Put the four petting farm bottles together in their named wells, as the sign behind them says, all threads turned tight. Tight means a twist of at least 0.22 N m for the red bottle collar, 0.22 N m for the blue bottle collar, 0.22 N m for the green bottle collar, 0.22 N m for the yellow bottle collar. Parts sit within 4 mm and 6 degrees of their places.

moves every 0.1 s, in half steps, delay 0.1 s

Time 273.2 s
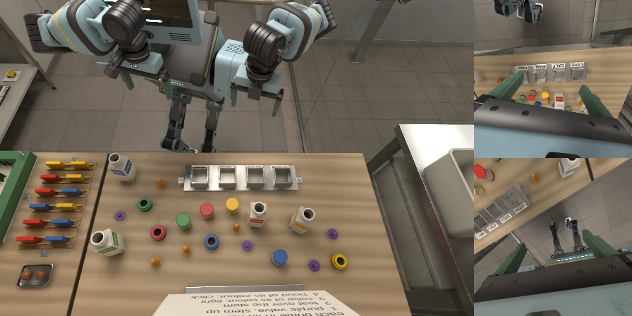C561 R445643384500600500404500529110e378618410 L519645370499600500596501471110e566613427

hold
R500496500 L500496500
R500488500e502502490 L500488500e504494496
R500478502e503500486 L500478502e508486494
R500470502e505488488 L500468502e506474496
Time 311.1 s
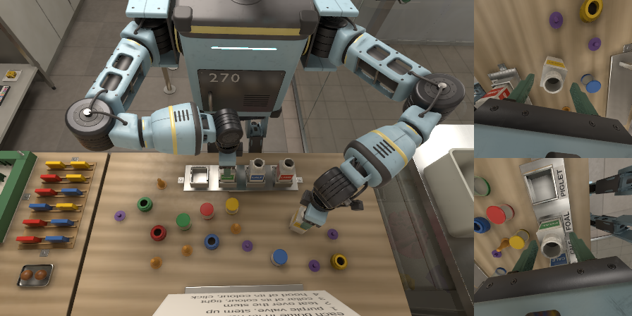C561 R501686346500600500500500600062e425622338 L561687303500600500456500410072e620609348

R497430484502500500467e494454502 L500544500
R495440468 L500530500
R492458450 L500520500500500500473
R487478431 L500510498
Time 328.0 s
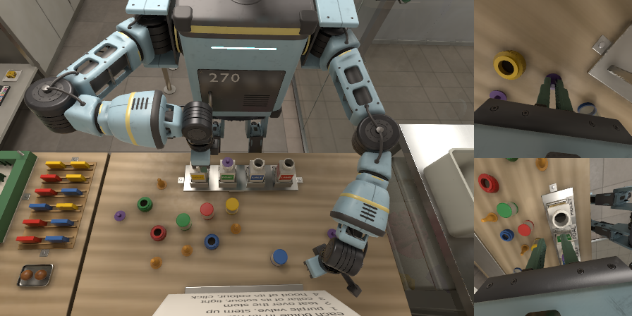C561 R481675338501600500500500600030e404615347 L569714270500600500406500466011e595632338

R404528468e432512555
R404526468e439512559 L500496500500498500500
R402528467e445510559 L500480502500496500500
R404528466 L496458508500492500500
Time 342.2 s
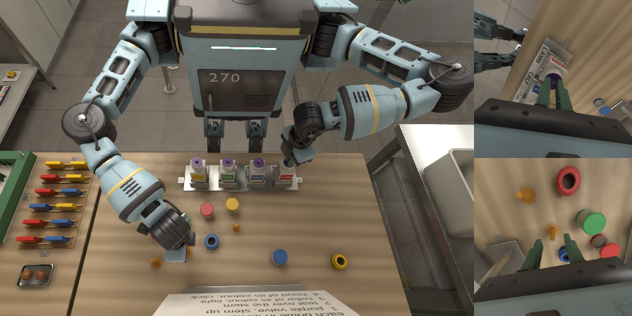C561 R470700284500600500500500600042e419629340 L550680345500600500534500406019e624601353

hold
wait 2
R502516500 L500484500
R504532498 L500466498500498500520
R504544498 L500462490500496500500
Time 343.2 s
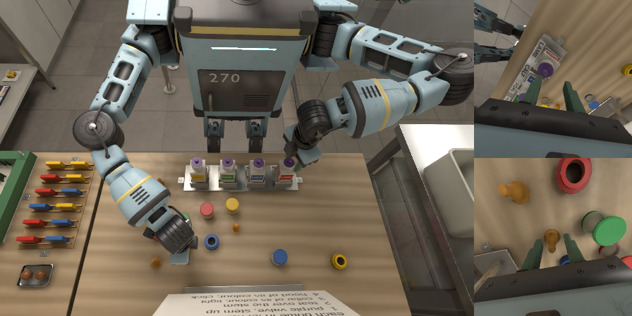C561 R470712284500600500500500600042e422635340 L550672338500600500542500409042e624597354

R500518498500500500475 L502532414500470500500
R502510500 L500536410500470500500e473520475
L500538410498470500500e469518475
L500536416498472500500e469520477
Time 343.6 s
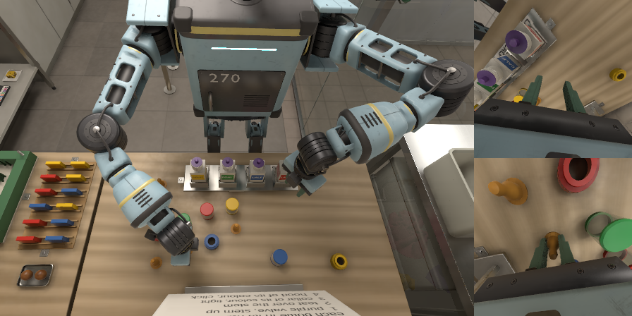C561 R470715284500600500500500600022e423637340 L550679319500600501561501420042e619601350

L500532424498474500500
L501526440498478500500
L502520452498484500500
L500512466498490500500
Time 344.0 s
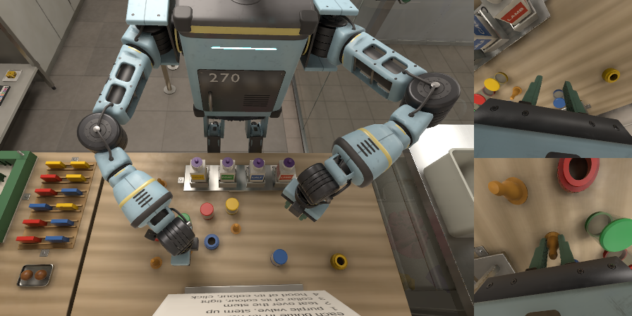C561 R470715284500600500500500600021e423637340 L551686304500600500574500433042e613606345

L499508480
L500504490
L500502496500500500500
hold
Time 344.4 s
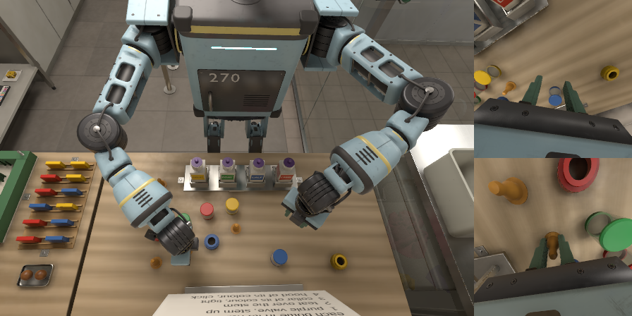C561 R470715283500600500500500600021e423637340 L551687300500600500576500435042e610608344

hold
R502480504
R508458510
R525444527
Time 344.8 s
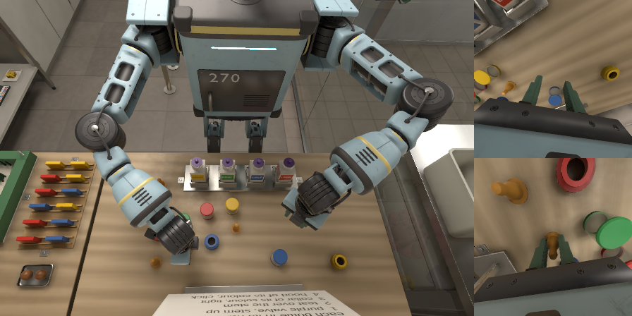C561 R471712284500600500500500600021e422636340 L551687300500600500576500435042e610608343

R544442546
R557442559e492464496
R565448569e500466494
R567452573
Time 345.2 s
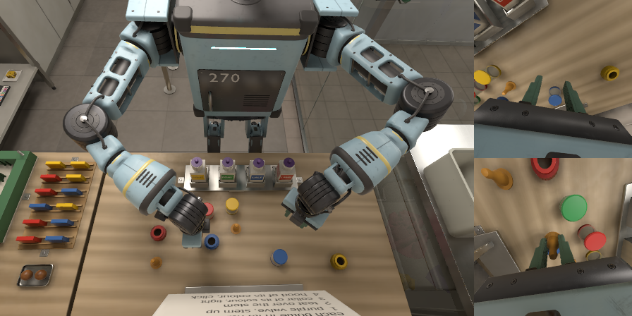C561 R481700295500600500500500600021e419629340 L551687300500600500576500435042e610608343

R569452573500500498500
R569452573
R567454571
R569452573
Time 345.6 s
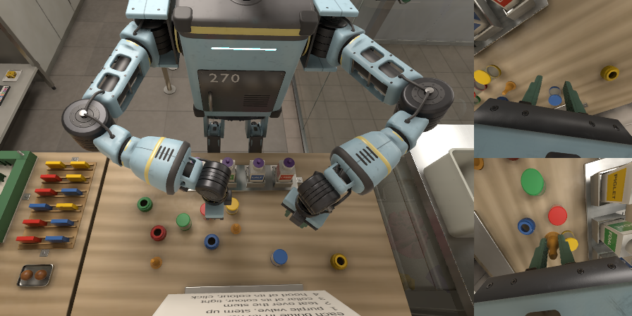C561 R495689312500600499500501600021e422624338 L551687300500600500576500435042e611608343

R569452571
R569452571
R567454571
R565454571
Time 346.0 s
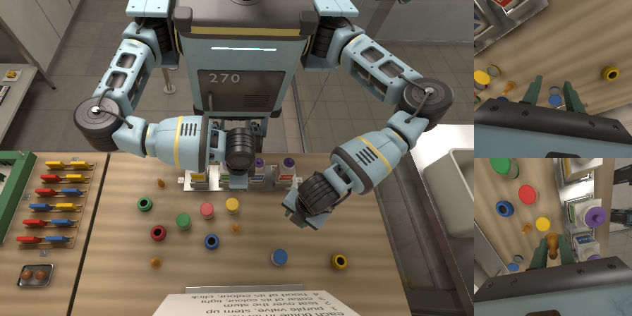C561 R510679328500600500500500600021e432619336 L551687300500600500576500435042e610608343

R563458567
R557466559
R546478550
R532498535
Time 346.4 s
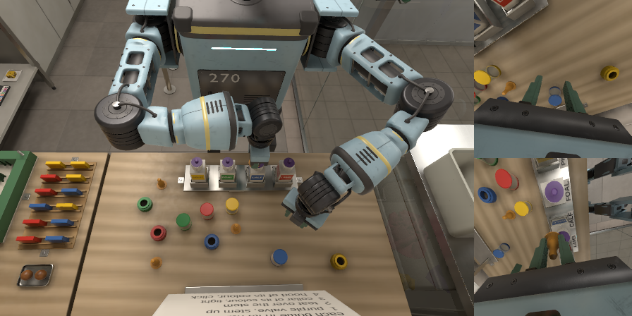C561 R523670342500600500500500600021e445614334 L551687300500600500576500435042e610608343

R519514519e520500501
R508516508 L500500500
R502508502
hold
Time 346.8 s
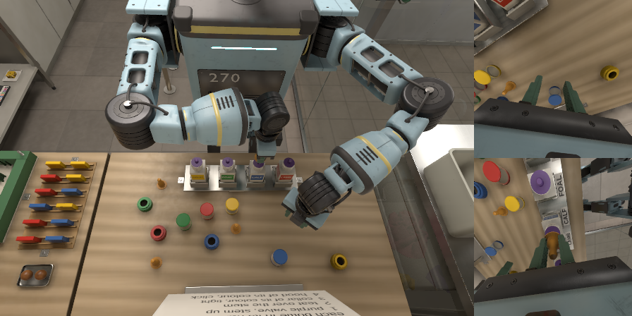C561 R527672346500600500500500600021e450613334 L551687300500600500576500435042e610608344

hold
hold
R500512498
R498524498
R498526500
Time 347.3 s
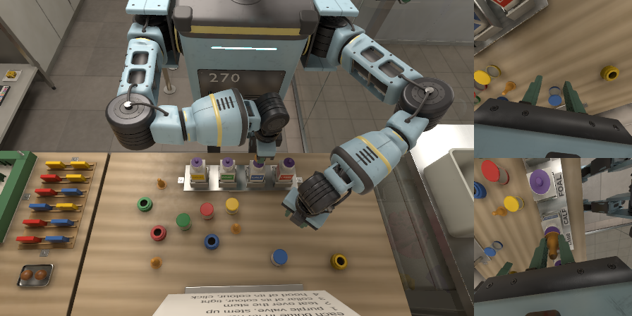C561 R527674346500600500500500600021e450614334 L551687300500600500576500435042e610608344

R500522500
R500518500
R500514500
R500508500
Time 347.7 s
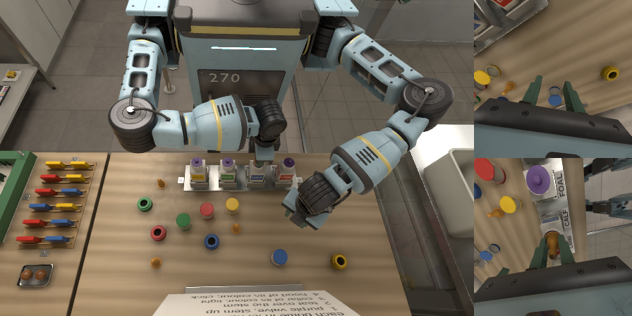C561 R527679346500600500500500600021e450617334 L551687300500600500576500435042e610608344

hold
hold
R500502500500500500511
hold
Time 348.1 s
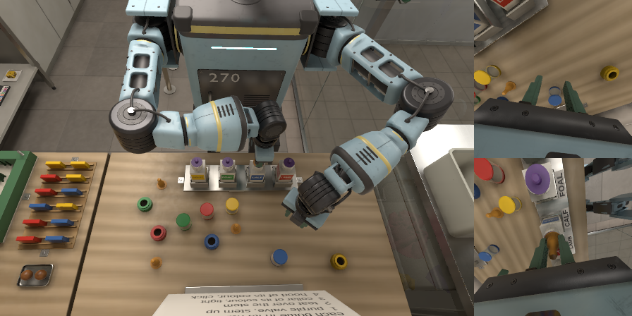C561 R527679346500600500500500600021e450618334 L551687300500600500576500435042e610608344

hold
hold
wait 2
R500480500
R500460500
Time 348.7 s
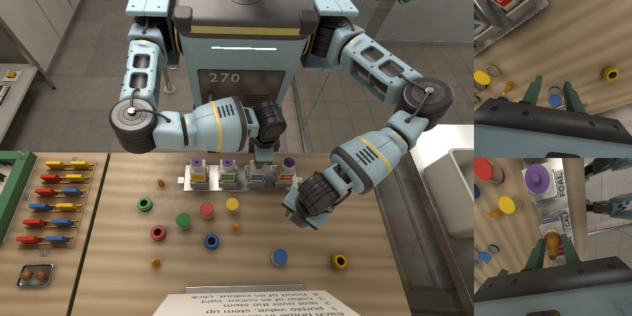C561 R527680346500600500500500600032e450618334 L551687300500600500576500435042e610608344

R500444500
R498438498500500500509
R490440490
R479450481
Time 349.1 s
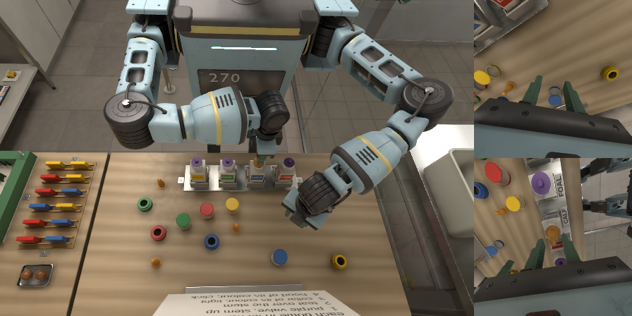C561 R526669346500600500500500600040e450612334 L551687300500600500576500435042e610608344

R464470468
R448490456
R435512445
R427528437
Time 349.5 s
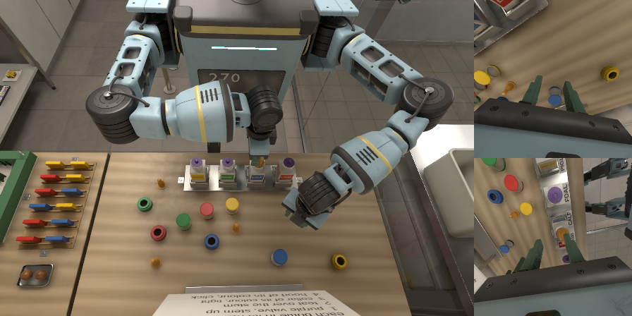C561 R519661339500600500500500600041e441609335 L551687300500600500576500435042e610608344

R425536437
R427536437
R427536437
R425538437 L498500500
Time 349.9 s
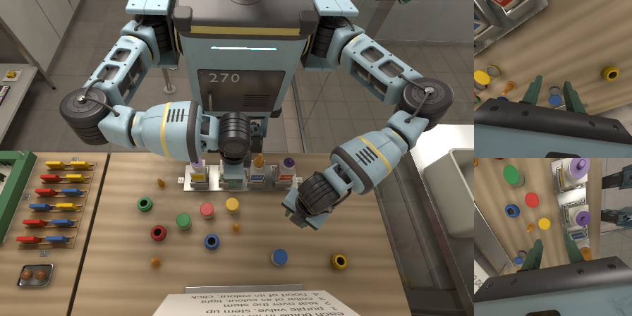C561 R503668325500600500500500600041e426614337 L551687300500600500576500435042e611608344

R427538437 L482504501
R427536435 L464508500
R425538435 L444514501e453504480
R425538437 L426518501e437506475
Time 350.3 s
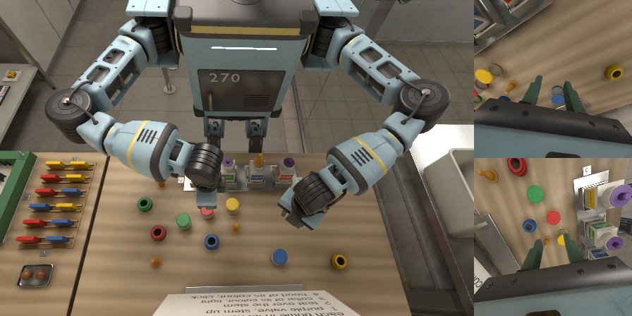C561 R487676311501600500500500600041e415618341 L547688300500600500576500435042e608609342

R427536437 L414520500e427512475
R427538439500500502500 L408522502
R427536437 L406520502
R427538437 L410522502
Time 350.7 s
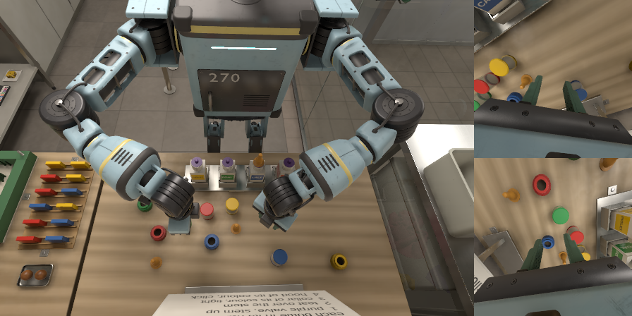C561 R471684297500600500500500600041e410622344 L529692300500600500576500435042e592611337

R427536437 L422520500
R429536439 L436518499498500500500e438514495
R440532449500500500500 L454518500
R450528456 L470518501
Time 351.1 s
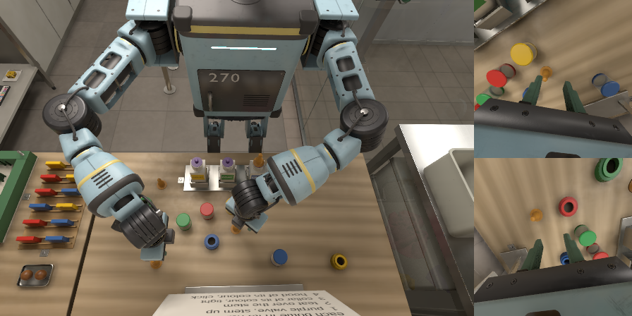C561 R455693283500600500500500600041e409626344 L511697301500600500576500435042e576616335

R467526470 L488514501
R479524481 L498508500
R490516490
R498508496 L500500500
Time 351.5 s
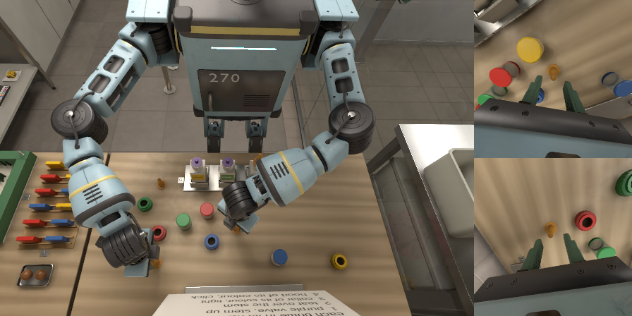C561 R447699275500600500500500600041e412630343 L507700301500600500576500435042e572618335

R500504500
hold
hold
hold
L500516498
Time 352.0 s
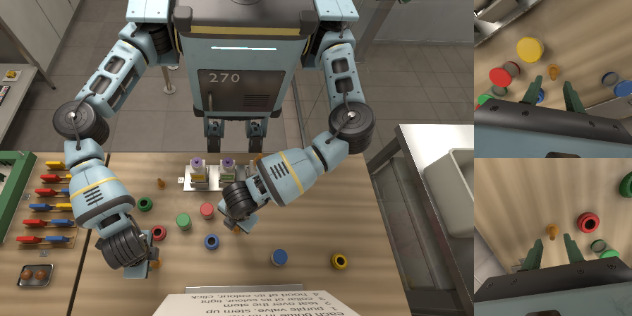C561 R446700275500600500500500600041e413630343 L507700301500600500576500435042e572618335

L502532498
L500546500
L500550500
L500544500
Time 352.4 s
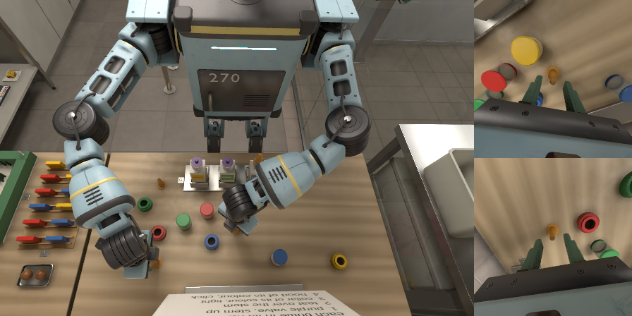C561 R447700275500600500500500600041e413630343 L507706301500600500576500436042e571622335

L500534500e488516503
L500526500e490510502
L500518500e494510500
L500510500
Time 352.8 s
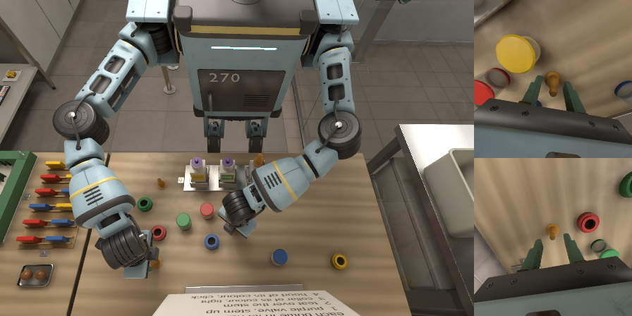C561 R446699275500600500500500600041e413630343 L507714301500600500576500435042e569627335

hold
hold
L500500500500500500475
hold
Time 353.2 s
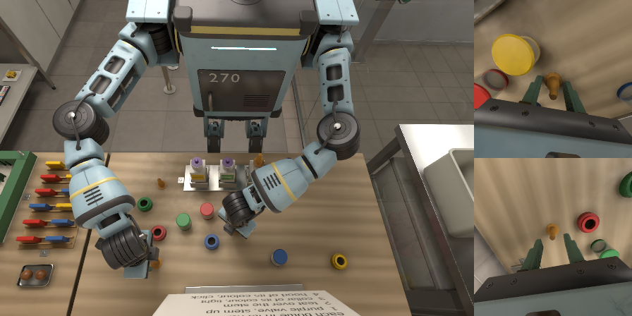C561 R446700275500600500500500600041e412630343 L507715301500600500576500436042e569628335

hold
hold
hold
hold
L502480502
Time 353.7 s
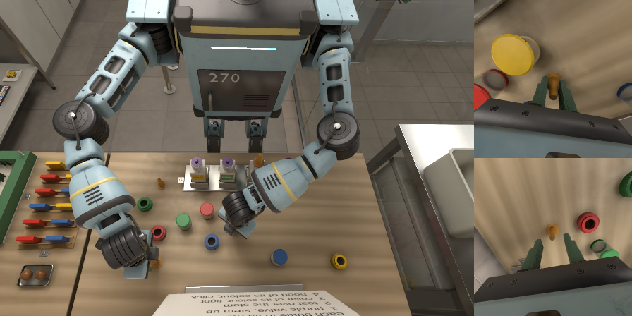C561 R447700275500600500500500600041e413630343 L507715301500600500576500436022e569628335

L504458506
L515438513
L527430529
L542426542e562436501
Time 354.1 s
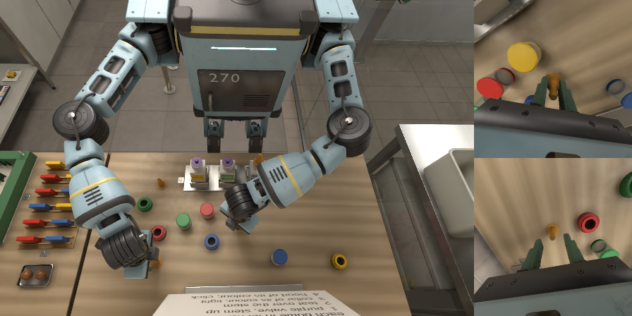C561 R446700275500600500500500600041e413630343 L510705303500600499576500435022e573622335

L553432554e570436507
L559440561e575444513
L563446565e577452518
L565448565e577456524
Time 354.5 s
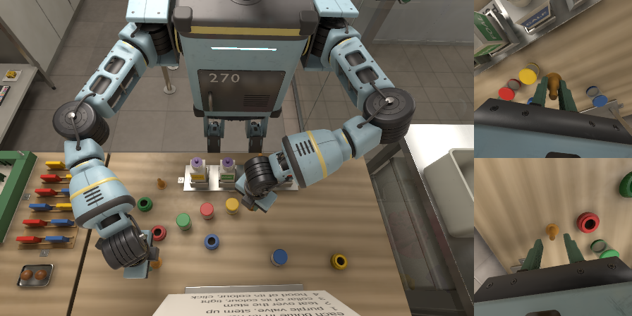C561 R447700275500600500500500600041e412630343 L521691315499600499576500435022e588609336

L563450565e571460529
L563450567e572462535
L565448567e574464541
L563452563e570468543
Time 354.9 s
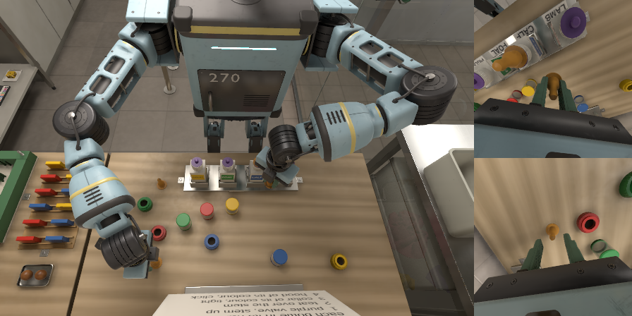C561 R446700275500600500500500600041e413630343 L535679329500600499576500435022e605599343

L559456561e566474543
L551466554e556482539
L542478542e544490534
L529496529502500500500
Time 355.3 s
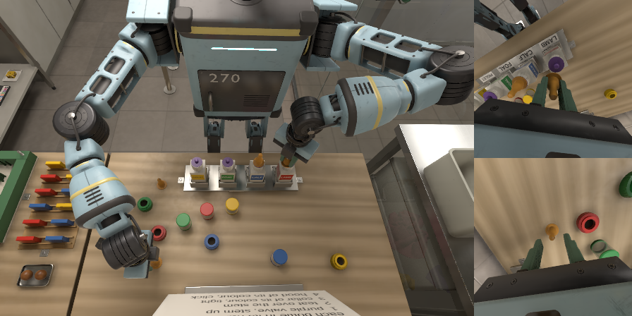C561 R447700275500600500500500600041e412630343 L547670342500600499576500435022e620594352

L517514517
L506516508
L502508502
hold
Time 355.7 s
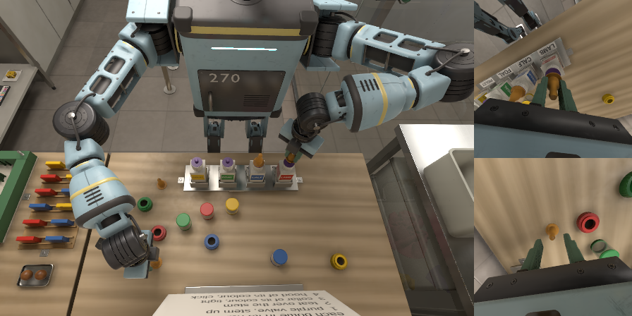C561 R447700275500600500500500600041e412630343 L551672345500600500576500435022e624594355

hold
hold
L500512498
L500522498
L500524498
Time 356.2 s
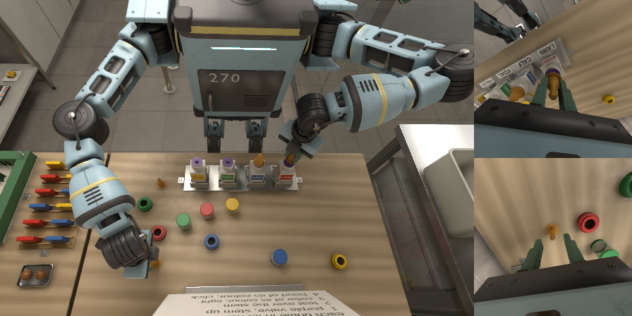C561 R446700275500600500500500600041e412630343 L551673345500600500576500435022e624595355

L500520500
L500518500
L500514500
L500508500
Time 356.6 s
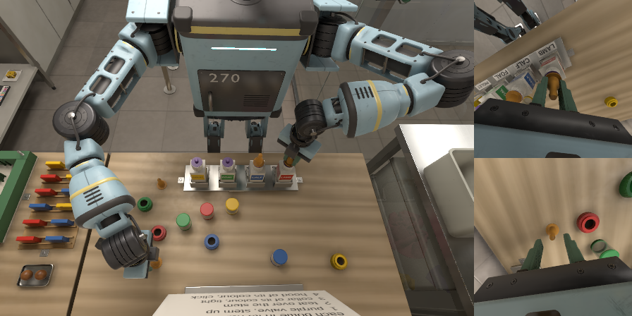C561 R447700275500600500500500600041e412630343 L551678345500600500576500435022e623598354

hold
hold
L500500500500500500511
hold
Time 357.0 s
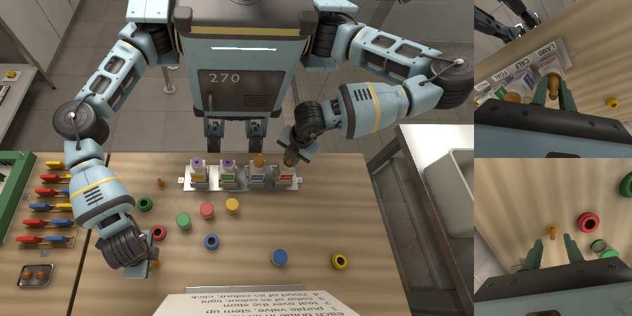C561 R447700275500600500500500600041e412630343 L551679345500600500576500435022e623598353

hold
hold
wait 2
R502514498 L500480500
R504532498 L500456500500500500535
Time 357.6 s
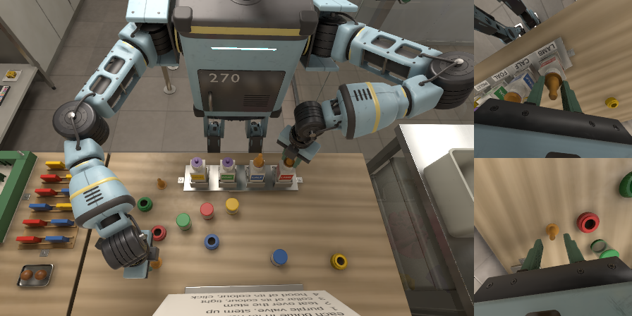C561 R447700275500600500500500600041e412630343 L551679345500600500576500435033e623598353

R502546498 L504438494e507464520
R500548498 L507432486
R500544500 L517446469
R500538502 L526468451
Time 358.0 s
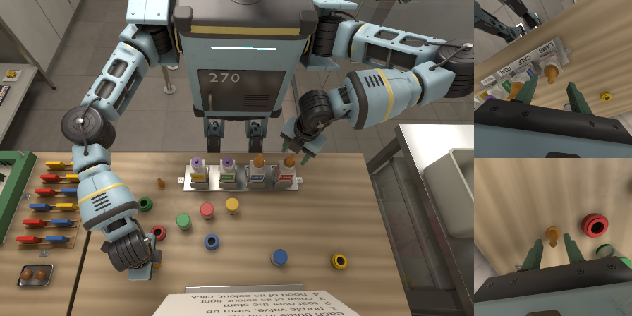C561 R447708274500600500500500600041e416634343 L551667343500600500576500435065e625592357

R500526500 L535496432
R500516498500500500476 L542520422
L546540416e508526496
L546548416e502526492
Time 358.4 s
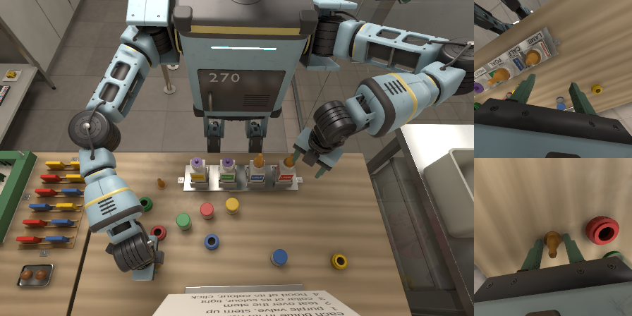C561 R447715274500600500500500600035e417638343 L559665329500600500576500435068e629595359

L546554416e495530486
L544556416
R500502500500500500495 L544558418
R502498500 L544556418
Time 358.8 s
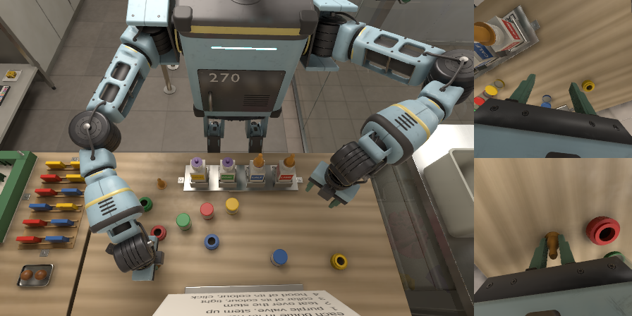C561 R447715274500600500500500600022e417638342 L569676311500600500576500435068e628601357

R502480504 L544558416
R506462510 L544558416e469536471
R519450525500498500500 L544556416e463536470
R536444542500496500500 L542552418e458542468
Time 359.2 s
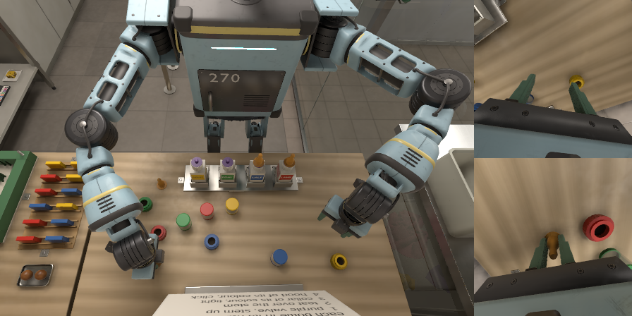C561 R448711275500600500500500600022e415636343 L579689292500600501576501435068e623610351

R547450560500494500500e462466510 L537550428e457546470
R555452570 L529544439e457542472
R560456575502496500500 L522536455
R560458575502494500500 L513530471
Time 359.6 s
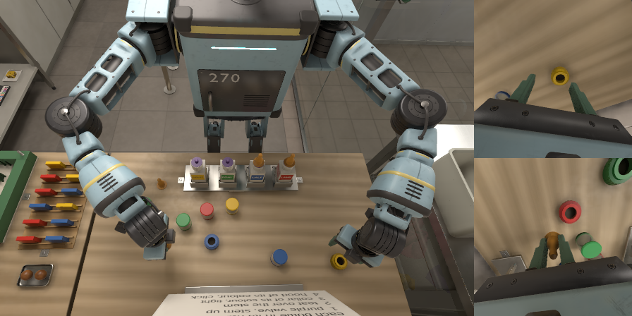C561 R457699288500600499497501600022e407628345 L588700277500600500576501435068e614619345

R560456575502494500500 L505518486
R562456575502494498500 L500510496
R562458577
R560460575500496500500
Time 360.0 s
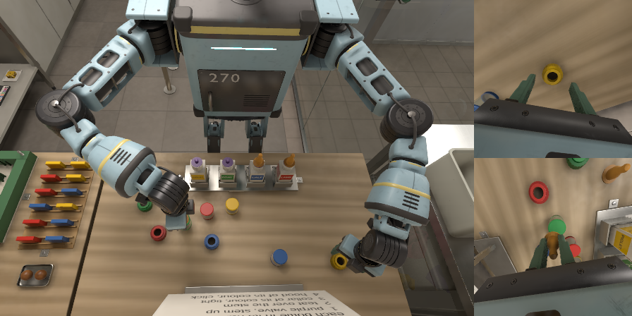C561 R470690304500600500492500600022e405624346 L590705273500600500576500435068e610623343

R559458573500494500500
R559458573502494500500
R560458575502494500500e529474483
R559458573
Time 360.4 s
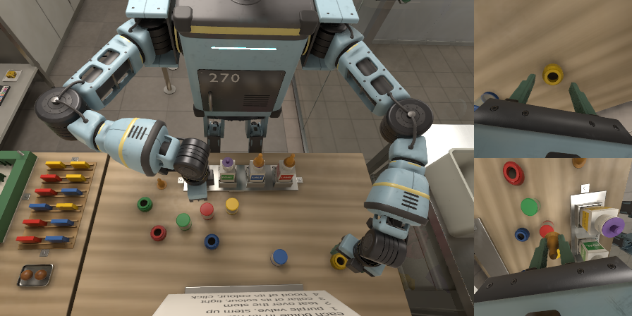C561 R483681321500600500489500599022e409621344 L590705273500600500576500436068e610623343

R557458573500496500500
R553462568500494498500
R547472560
R538486548502498500500
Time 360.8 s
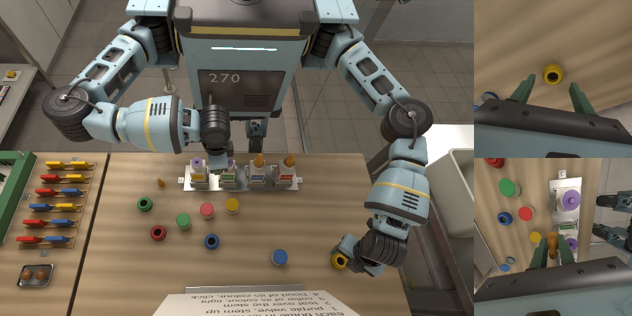C561 R495672338500600499485501599022e417615340 L590705273500600500576500436068e611623343

R528502533502498500500
R517514519500498500500
R506516510
R502510502
